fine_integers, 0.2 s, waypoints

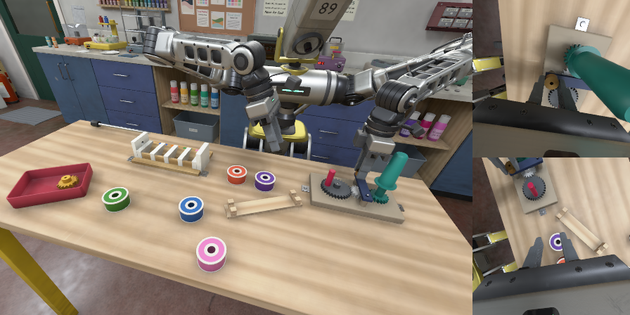R 406 -61 143, 11 43 -90, 97 -24 0, 34. L 383 183 67, 0 0 -100, 98 -18 0, 26. Base. Camera 890 -120 411, -83 -7 -56, -12 99 5
40641,-6078,14276,-22199,-17306,-5147,3411,38261,18261,6659,-24146,-20090,-75,2565,0,0,0

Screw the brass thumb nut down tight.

40742,-6095,14198,-22369,-17182,-5160,3411,38228,18255,6647,-30424,-7873,-68,0,-37,3,-4
